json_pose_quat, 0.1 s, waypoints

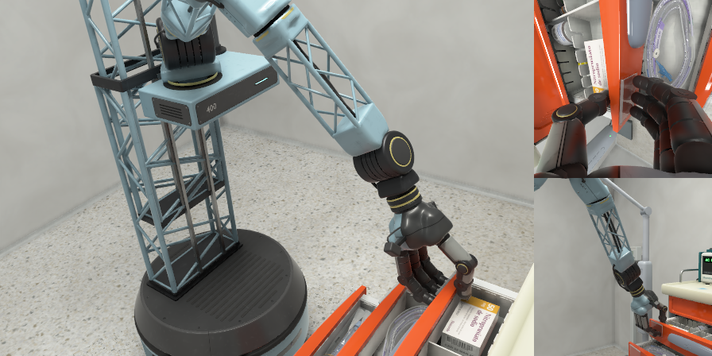R 846 -161 785, 53 -5 -85, -84 9 -53, 28, tips 0 -27 175, 30 24 177, 0 24 177, -30 24 177. Camera 1072 -888 1479, -57 64 -51, 78 61 -10
{"arm": {"position": [0.846, -0.161, 0.785], "rotation": [0.186, -0.644, 0.714, -0.204], "gripper": 0.028, "thumb": [0.000, -0.027, 0.175], "index": [0.030, 0.024, 0.177], "middle": [0.000, 0.024, 0.177], "ring": [-0.030, 0.024, 0.177]}}

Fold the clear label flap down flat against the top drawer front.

{"arm": {"position": [0.846, -0.161, 0.784], "rotation": [0.188, -0.640, 0.715, -0.211], "gripper": 0.032, "thumb": [0.000, -0.030, 0.175], "index": [0.030, 0.027, 0.177], "middle": [0.000, 0.027, 0.177], "ring": [-0.030, 0.028, 0.177]}}
